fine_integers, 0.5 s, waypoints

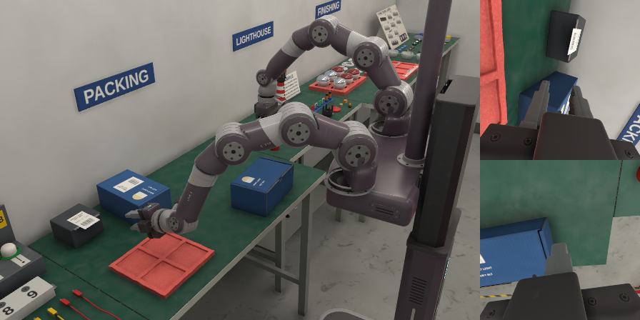R 508 -180 190, 1 0 -100, 4 -100 0, 0. L 646 420 110, 94 -4 -34, 34 -2 94, 32. Base. Camera -248 1201 911, 48 -74 -47, -85 -52 -3
50849,-18016,18965,31397,698,172,0,64602,42043,10958,14927,14191,9966,3194,0,0,0

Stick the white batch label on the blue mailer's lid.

51046,-17811,18853,31372,698,107,0,64827,42297,10713,14936,14219,9921,3194,7815,4101,13
